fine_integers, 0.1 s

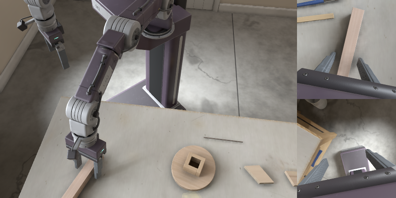R 432 49 106, 0 0 -100, 0 -100 0, 110. L 563 483 22, 19 10 -98, 44 -90 0, 64. Camera 627 891 861, -37 -49 -79, -80 60 0
43171,4926,10650,31400,13,-20,11000,56252,48270,2211,-29956,-6887,-3189,6440

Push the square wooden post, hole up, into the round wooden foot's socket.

43192,4942,10623,31405,12,-16,11000,56195,48301,1953,-29952,-6880,-3205,6440
